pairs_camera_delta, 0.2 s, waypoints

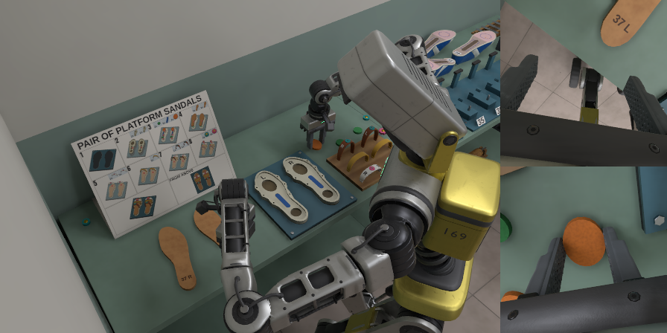R 226 -83 1563, 3 72 70, -86 37 -35, 40. L -31 207 1164, 3 71 70, 48 -62 62, 90. Base. Camera 1060, -3 -71 -70

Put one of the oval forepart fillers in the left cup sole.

R: position x=-12 y=-6 z=-24 rotation rx=+0.0 ry=-0.4 rz=-0.3 grip=-4 | L: position x=+0 y=+0 z=+0 | base forward=+0 left=+0 turn_left=+0.0
